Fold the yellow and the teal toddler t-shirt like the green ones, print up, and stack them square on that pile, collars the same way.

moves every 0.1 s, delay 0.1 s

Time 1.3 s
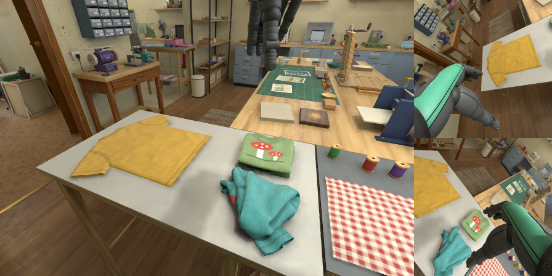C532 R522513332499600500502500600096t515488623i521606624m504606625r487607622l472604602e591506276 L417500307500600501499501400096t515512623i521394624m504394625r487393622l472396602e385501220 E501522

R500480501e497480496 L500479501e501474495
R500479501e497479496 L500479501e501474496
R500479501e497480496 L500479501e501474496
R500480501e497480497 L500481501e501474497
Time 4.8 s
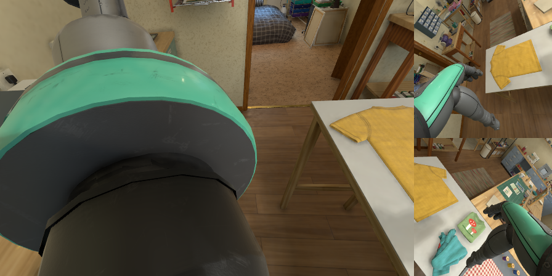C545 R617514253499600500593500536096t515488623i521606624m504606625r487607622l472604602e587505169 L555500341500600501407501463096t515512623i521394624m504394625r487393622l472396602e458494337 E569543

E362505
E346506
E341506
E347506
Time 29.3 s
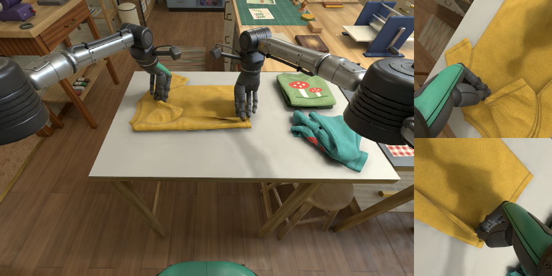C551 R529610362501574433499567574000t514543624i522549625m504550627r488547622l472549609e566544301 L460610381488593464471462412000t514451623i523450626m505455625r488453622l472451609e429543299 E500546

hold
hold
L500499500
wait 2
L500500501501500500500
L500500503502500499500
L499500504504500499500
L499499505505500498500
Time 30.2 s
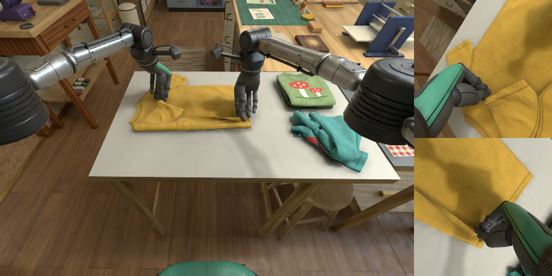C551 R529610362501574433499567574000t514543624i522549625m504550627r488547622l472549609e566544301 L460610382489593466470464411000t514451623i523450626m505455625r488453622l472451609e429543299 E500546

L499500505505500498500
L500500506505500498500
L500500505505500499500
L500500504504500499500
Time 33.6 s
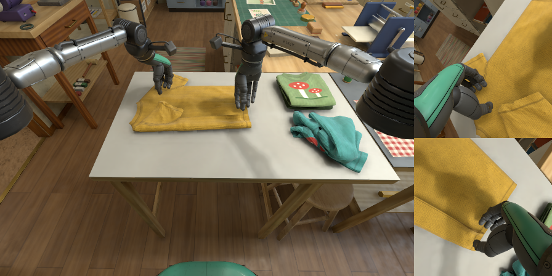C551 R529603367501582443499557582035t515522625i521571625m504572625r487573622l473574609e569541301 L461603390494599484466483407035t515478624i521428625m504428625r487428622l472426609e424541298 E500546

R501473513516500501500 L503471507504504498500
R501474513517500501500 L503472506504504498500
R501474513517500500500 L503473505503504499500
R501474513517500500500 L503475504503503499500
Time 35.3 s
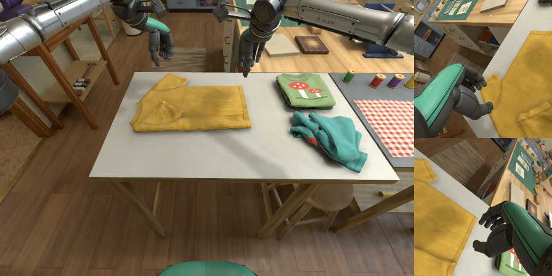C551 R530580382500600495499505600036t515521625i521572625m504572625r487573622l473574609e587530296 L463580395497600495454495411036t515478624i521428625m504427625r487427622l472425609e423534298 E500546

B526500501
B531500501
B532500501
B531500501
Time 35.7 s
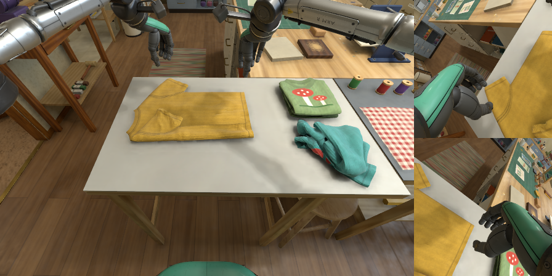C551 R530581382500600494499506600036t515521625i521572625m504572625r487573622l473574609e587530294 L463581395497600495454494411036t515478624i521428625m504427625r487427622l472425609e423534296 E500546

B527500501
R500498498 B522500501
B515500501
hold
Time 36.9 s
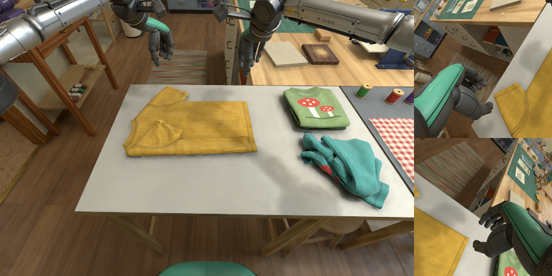C551 R530581382500600494499506600036t515521625i521572625m504572625r487573622l473574609e587530295 L463581395497600495454494411036t515478624i521428625m504427625r487427622l472425609e423534298 E500546

hold
hold
R500503500 L500503500e500508501
R500511500e501512502 L501510500e501524502
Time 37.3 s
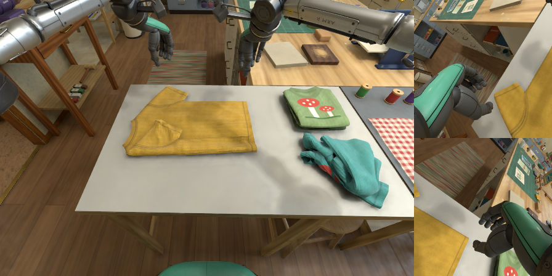C551 R530581382500600495499505600036t515521625i521572625m504572625r487573622l473574609e587530296 L463581395497600495454494411036t515478624i521428625m504427625r487427622l472425609e423534298 E500546

R500521500499500500500e502522504 L501520500e501539503
R500528501e503528505 L501528501e501547504
R500527501e504529505 L500528502e500546504
R500522501e505527505 L500523501e499541504
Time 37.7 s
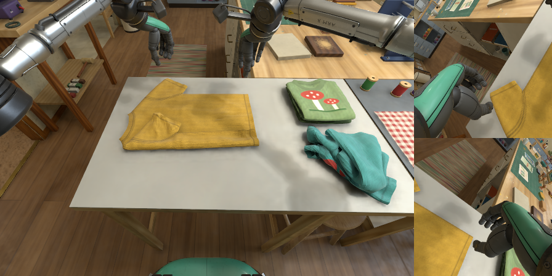C553 R530583379500600493499507600036t515521625i521572625m504572625r487573622l473574609e587531294 L463583393497600494454494411036t515478624i521428625m504427625r487427622l472425609e424541297 E500546

R500518500e506525504 L500517499e499537504
R501516499e506524504 L500515498e500537504
R500511498e506523504 L500510499e501536505
R500503499501500500500e505516503 L500503500e504527503
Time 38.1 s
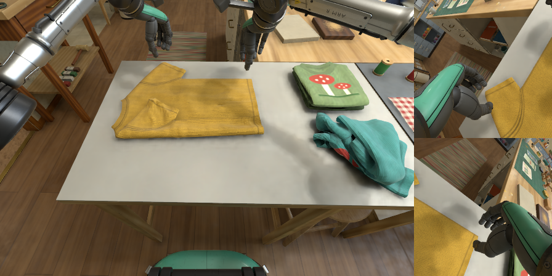C555 R530581375500600494499506600036t515521625i521572625m504572625r487573622l473574609e589531292 L463581388497600495454494411036t515478624i521428625m504427625r487427622l472425609e423547294 E500546

R500498500 L500497500501500500500
hold
hold
hold
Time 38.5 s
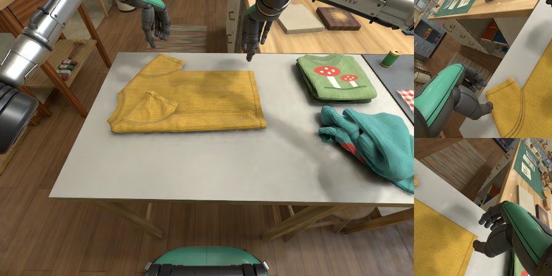C556 R530577374500600495499505600036t515521625i521572625m504572625r487573622l473574609e591532291 L463577387497600495454495411036t515478624i521428625m504427625r487427622l472425609e424550293 E500546

R501504500 L500504502499501500500
R502506500 L500506504
R503508499 L501508505500502500500
R503509498 L501510506
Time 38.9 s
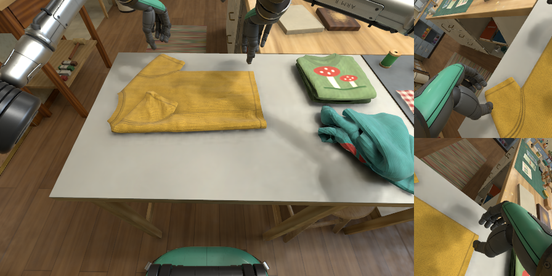C556 R530579373500600495499505600036t515521625i521572625m504572625r487573622l473574609e591532291 L463579388497600495454494412036t515478624i521428625m504427625r487427622l472425609e425550293 E500546

R503511498 L500511507500502500500
R503513499500501500500 L500512507500502500500
R502514499 L500513505500503500500
R502514499 L501514504
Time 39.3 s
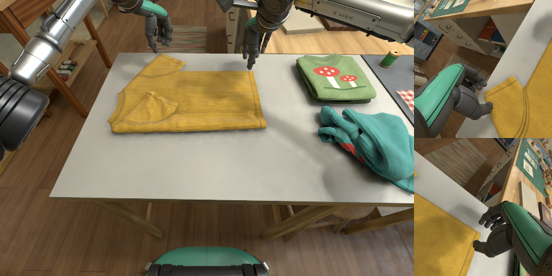C556 R532583373500600495500505600036t515521625i521572625m504572625r487573622l473574609e592534290 L463583390497600494451494413036t515478624i521428625m504427625r487427622l472425609e428550294 E500546

R501514499 L500513502500502500500
R500514499 L499513500
R500513500 L500512500
R500512500 L500511500
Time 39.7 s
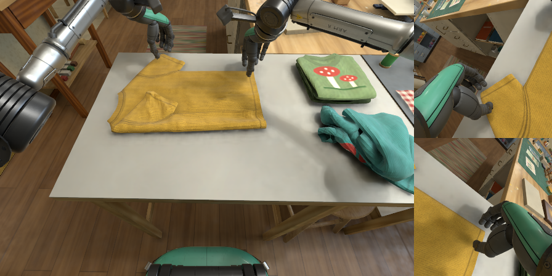C556 R532589373500600494500506600036t515521625i521572625m504572625r487573622l473574609e592536290 L463589391497600494449494414036t515478624i521428625m504427625r487427622l472425609e429551295 E500546

R500509500 L500508500
R500507500 L500506500
hold
R500502499
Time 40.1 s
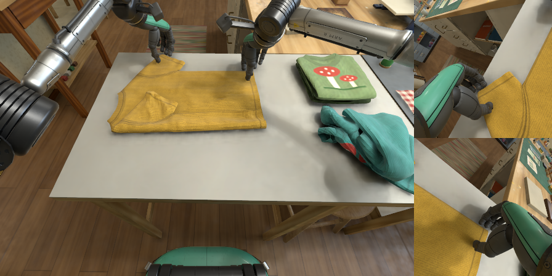C556 R532592373500600495500505600036t515521625i521571625m504572625r487573622l473574609e592538290 L463592391497600494449494414036t515478624i521428625m504427625r487427622l472425609e430552294 E500546

Ri500501500
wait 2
L500501500
R500503500
L500502500
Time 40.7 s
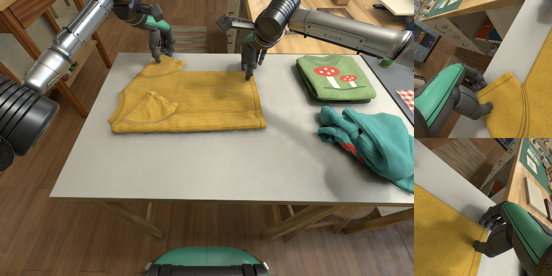C556 R532592373500600495500505600036t515521625i521572625m504572625r487573622l473574609e592538290 L463593391497600495449494414036t515478624i521428625m504427625r487427622l472425609e430552294 E500546

R500504499 L500502500
Ri500502501
hold
hold
hold
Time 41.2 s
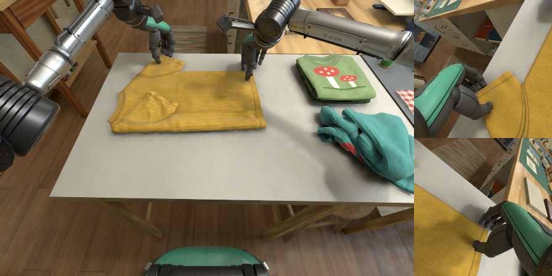C556 R532592373500600496500504600036t515521625i521572625m504572625r487573622l473574609e592538290 L463593391497600495449494414036t515478624i521428625m504427625r487427622l472425609e430553294 E500546

hold
Ri500502501 L500502500
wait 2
Ri500503500 L500503500500500500500
L500504500
Li501500501
Lm499500500
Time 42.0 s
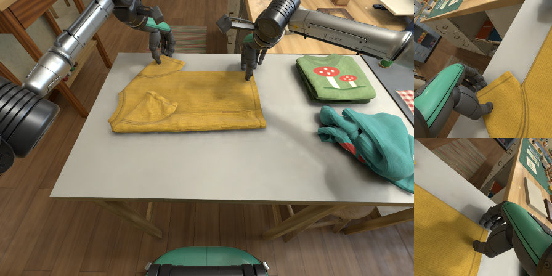C556 R532592373500600496500504600036t515521625i521572625m504572625r487573622l473574609e592538290 L463593392497600496449495414036t515478624i521428625m504427625r487427622l472425609e430553294 E500546

R501504500i501503501
hold
Rt500504500i501499501m500498501r500496500l500498500 Lt500498500i500504500m500503500r500503500l501503500
R500504499t500506500i500495500m500496500r500494500l500496500 Lt500496500i500506500m501505500r500505500l501505500
R500504498i500494500m500495500l500496500 L499504498t500496500i500507500r500505500
R500504497t500505500i500493500m500494500r500494500l500495500 L498504497t500496500i500507499m500505500r500505500l500505500
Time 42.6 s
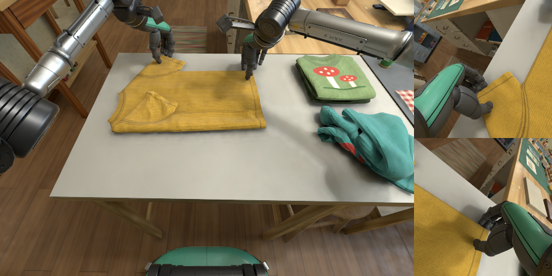C556 R532592373500600496500504600031t515525625i521572626m504570625r487569622l472572609e592538290 L463593392498600496449495414031t515476624i521430626m504431625r487431622l473429609e429553294 E500546

R500504496t500505500i500493500m500495500r500494500l500495500 L497504496t500497500i500507499m500505500r500505500l500505500
R500504495t500505500i500492499m500495500r500494500l500495500 L497504497t500497500i500507499m500505500r500505500l500505500
R500504495t500505500i500492499m500495500r500494500l500495500 L497504497t500497500i500505500m500505500r500506500l500505500
R501504496t500505500i500492499m500495500r500494500l500494500 L497504497t500497500i500505500m500505500r500506500l500505500
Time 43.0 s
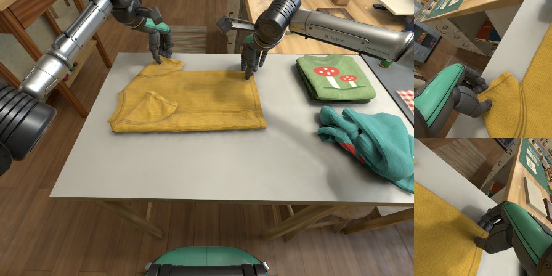C556 R532592372500600496500504600019t515531625i521565626m504564625r487562622l472566609e593538290 L463593390498600496449495414021t515472624i521437625m504437625r487436622l473435609e428554293 E500546

R501504497t500505500i500494500m500495500r500494500l500494500 L497504497t500497500i500505500m500505500r500506500l500505500
R500504497t500505500i500495500m500495500r500494500l500494500 L497504497t500496500i500506500m500505500r500506500l500505500
R500503497t500505500i500495500m500495500r500494500l500494500 L497504497t500496500i500506500m500505500r500506500l500505500
R500503497t500505500i500494500m500494500r500494499l500494500 L497504497t500496500i500506500m500505500r500506500l500505500
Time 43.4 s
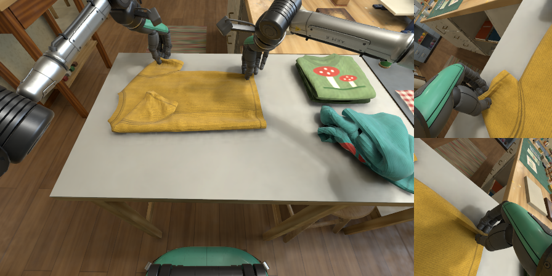C556 R532592371500600495500505600007t515536625i521558626m504558626r487555622l472559610e593538290 L462593389498600496449495414011t515468624i521441626m504443625r487444622l472441609e427555293 E500546

R501503497t500505500i500494500m500494500r500494499l500494500 Lt500496501i500507500m500505500r500506500l500506500
Rt500505499i500493499m500494499r500495500l500494500 L498504498t500496500i500508499m500506500r500506500l500506500
Rt500507499i500492498m500493499l501495500 Lt500495500i500509498m500506500l500506500
R500504499t500504499m500495499 Lt500493499m500507499
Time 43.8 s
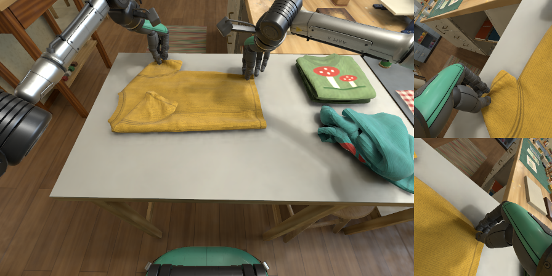C556 R532592370500600495500505600000t515539625i522554627m504553626r487548622l472552610e594538289 L462593389498600495449495414003t515465625i521447626m504447626r487451622l472448610e426556292 E500546

Rt501519493i498488496m501494497
Rt504535483i497480491m501490494 Lt501482494i498511496m501506497
Rt506545473i496474487m501487492 Lt504467485i497520491m501509495
Lt506456474i496527486m501513492
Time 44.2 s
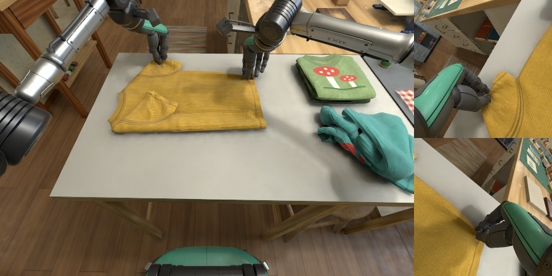C556 R532592370500600495500505600000t515540625i521553626m504552626r487547622l473549610e594538289 L462593388497600495449494414000t515464625i521449626m504451626r487452622l472451609e426556292 E500546

hold
Lt506457475
Ri496474487m502487493
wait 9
R501501500500500500500 L500499500500499499500
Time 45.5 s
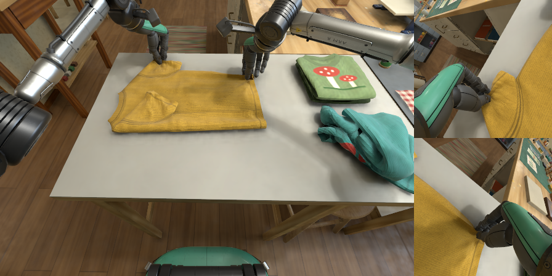C556 R532592369500600495500505600000t515541625i522552626m504552626r487547622l473549610e594538289 L461593388497600495449494414000t516463625i522449626m505452626r487452622l472451609e426556292 E500546

R501499500501500500500 L500494499501497499500
R501495499502500500500 L500486497502495499500
R500492497503500500500 L499480494503494498500
R500489496504500500500 L499477491504493498500
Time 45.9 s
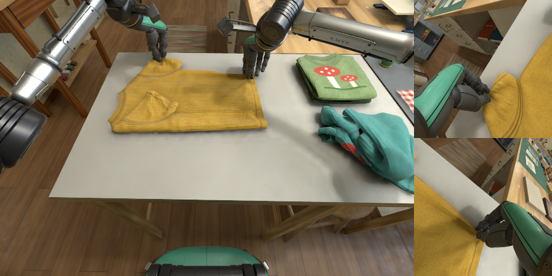C556 R532591369500600497500503600000t515541624i522552626m504552626r487547622l473549610e595537288 L461589387498600497453496412000t516463625i522449626m505452626r487452622l472451609e424556291 E500546

R500489496504500500500 L500477489504492498500
R500489496504500500500 L501477488504492498500
R500490495504500500500 L500479485504492498500
R500491493504500500500 L500481482504492498500
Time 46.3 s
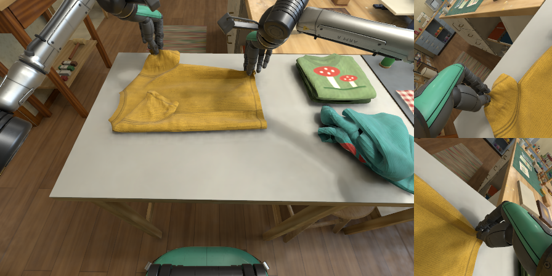C556 R532587368500600502500498600000t515541624i522552626m504552626r487547622l473549610e597536287 L462580383501600503463503407000t516462625i522449626m505452626r487452622l472451609e418558288 E500546

R500491492503500500500 L500482479504492498500
R500492492503500500500 L500484477503493498500e483502489
R500493492504500500500 L500486476503493499500
R500495492504500500500 L500489475503493499500
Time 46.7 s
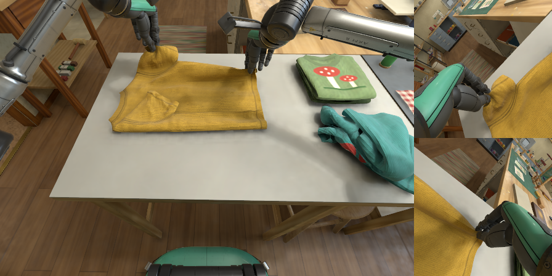C556 R532584365500600507500493600000t515542624i522552626m504552626r487547622l473549610e600536285 L461573375503600509474510404000t516462625i522449626m505452626r487452622l472451609e411560284 E500546

R500496491503500500500 L501490474503493499500
R500496491503500500500 L501491474503493499500
R500496491504500500500 L500492473503493499500
R500497491504500500500 L500496473504493499500
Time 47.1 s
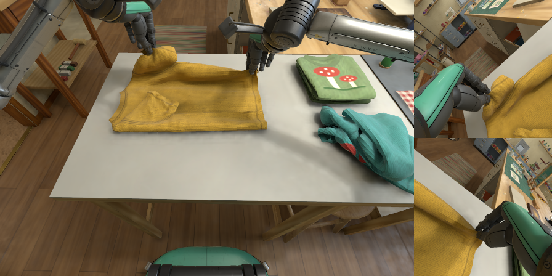C556 R532582362500599513500487599000t515542624i522552626m504552626r487547622l473549610e603535283 L462569365503599515484515402000t516462625i522449626m505452626r487452622l472451609e405562279 E500546

R500498490503500500500 L500498473504493500500
R500500490503500500500 L500500472503492500500
R500501490503500500500 L501501472503492500500
R500501491504500500500 L501504472503493500500
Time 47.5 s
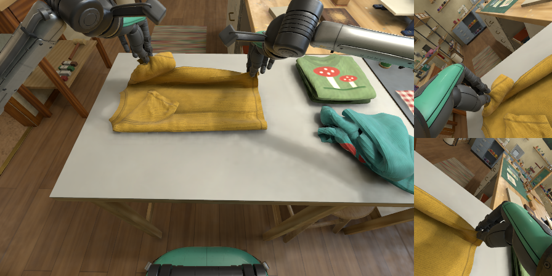C556 R532581358500598518500482598000t515542624i522552626m504552626r487547622l473549610e605536281 L462568354501598521495521402000t515462625i522449626m505452626r487452622l472451609e401564274 E500546

R500501491504500500500 L501505473504493500500
R500503491503500500500 L500507474504492500500
R500504491503500500500 L500508474504492500500e493504490
R500505491504500500500 L500511475503492500500e494504490
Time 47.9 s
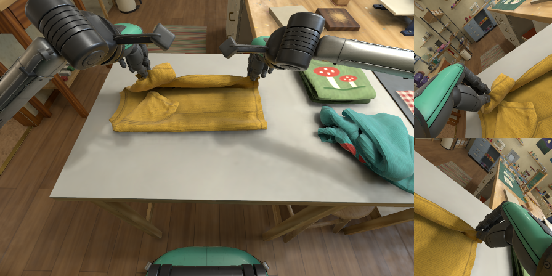C556 R532582355500597522500478597000t515542624i522552626m504552626r487547622l473549610e607537279 L462570344498596527506527404000t515462625i522449626m505452626r487452622l472451609e398567268 E500546

R500506492504500500500 L501514476503492500500
R500506493504500500500 L501517478504492501500
R500509493504500500500 L501519481504492501500
R500510494504500500500 L501520485504491501500
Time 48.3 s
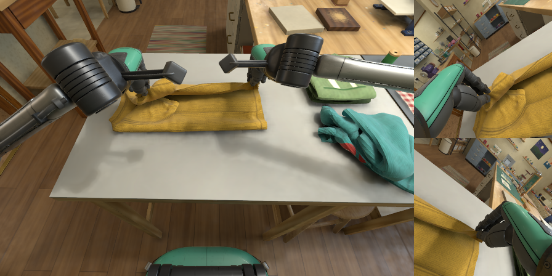C556 R532584352500596528500472596000t515542624i522552626m504552626r487547622l473549610e609538277 L462576335494594533516533407000t515462625i522449626m505452626r487452622l472451609e396569264 E500546

R500510495504500500500m501486492 L501522488504491501500
R500509496504500500500 L501522490504491501500
R500509497504500501500 L501521492504492501500
R500507498 L501517495503494501500
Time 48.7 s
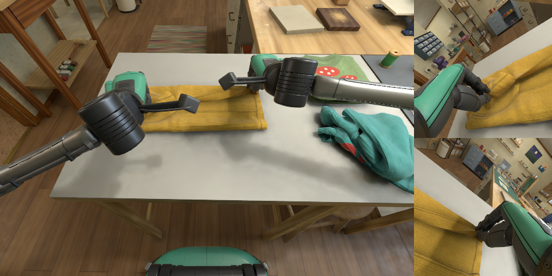C556 R532588350500594533500467594000t515542624i522552626m506552626r487547622l473549610e610541276 L462584330488592537527539412000t515462625i522449626m505452626r487452622l472451609e398574261 E500546

R500506499502500500500 L501513497502496501500
L500507499
hold
Rt506542475
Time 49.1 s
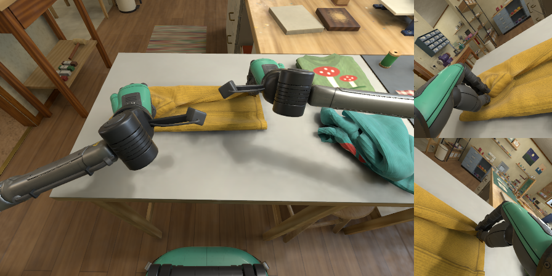C556 R532590350500593536500464593000t515542624i523552626m506553626r487547622l473549610e610542275 L463589329486591539531542414000t515462625i522449626m505452626r487452622l472451609e400577259 E500546

hold
Rt506541475 Lt506459477i496526487m500511493
R500498500t504528485i497485493m499493495r500506500l498505500 L499498500499500499500t504470485i497515493m499504496r499495500l499495501
R500497499499500500500t501502496i498504499m498507498r499513500l498512501 L499497499498500499500t501495496i499496498m499489499r499484501l498487501
R500496499t500482500i499516499m499511498r500521500l498521500 L500496499497500499500t500513500i499483500m500480500r499480500l499479500
R501496499499500500500t501479501i499518499m499514499r500515500l500517500 L500496499496500499500t500517501i499481500r500486500l501484499
